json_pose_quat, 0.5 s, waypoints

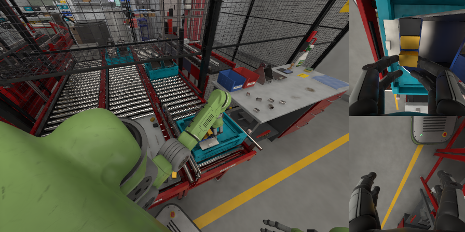R 354 -292 97, 0 0 -100, 0 100 0, 126, tips 18 -74 147, 18 74 147, -18 74 147, -18 -74 147. L 559 178 199, 10 -5 -99, 43 90 0, 31, tips 18 23 146, 18 -24 146, -18 -17 145, -18 16 145. Base. Head 43 46. Camera 92 55 770, 51 48 -72, 68 -73 0
{"right": {"position": [0.354, -0.292, 0.097], "rotation": [0.001, 0.000, -1.000, 0.000], "gripper": 0.126, "thumb": [0.018, -0.074, 0.147], "index": [0.018, 0.074, 0.147], "middle": [-0.018, 0.074, 0.147], "ring": [-0.018, -0.074, 0.147]}, "left": {"position": [0.559, 0.178, 0.199], "rotation": [0.057, 0.223, 0.973, -0.014], "gripper": 0.031, "thumb": [0.018, 0.023, 0.146], "index": [0.018, -0.024, 0.146], "middle": [-0.018, -0.017, 0.145], "ring": [-0.018, 0.016, 0.145]}, "base": [0.000, 0.000, 0.000], "head": [0.750, 0.799]}

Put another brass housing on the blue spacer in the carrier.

{"left": {"position": [0.556, 0.180, 0.181], "rotation": [0.057, 0.222, 0.973, -0.014], "gripper": 0.016, "thumb": [0.018, 0.019, 0.145], "index": [0.018, -0.017, 0.144]}}
